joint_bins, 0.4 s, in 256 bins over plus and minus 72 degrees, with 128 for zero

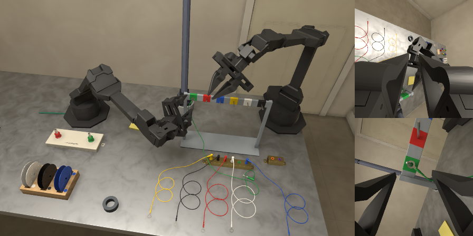R joints 47 44 57 84 108 147, 248 12 242, -91 41 -5, 19 32 -93, 62. L joints 49 -4 79 8 54 -132, 360 87 380, 42 -66 -63, -16 -73 66, 16. Camera 993 6 889, -72 -3 -70, -4 100 0

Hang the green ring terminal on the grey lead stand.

121 136 111 130 136 137 238 128 128 128 128 128 128 63
